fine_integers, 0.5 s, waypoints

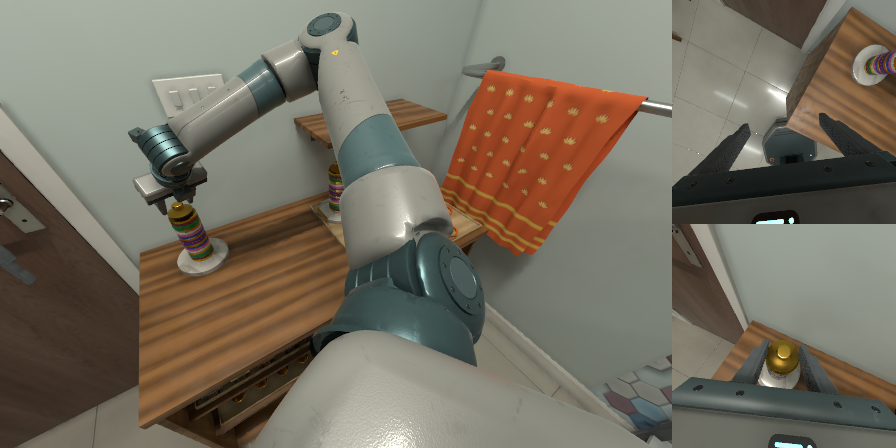R 685 -387 215, 62 -19 -76, -30 -96 0, 56. L 602 -27 305, 0 0 -100, 0 -100 0, 128. Base. Head -66 41. Camera 89 -79 603, 30 -69 -66, -92 -40 0
68514,-38749,21485,28271,-4276,10339,5605,60178,-2689,30543,-31393,-6,33,12800,0,0,0,-11597,7184

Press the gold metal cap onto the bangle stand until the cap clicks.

68168,-38573,24046,28283,-4249,10332,6037,60194,-2677,30528,-31395,-8,43,12800,-3,-4,-6,-11597,7184
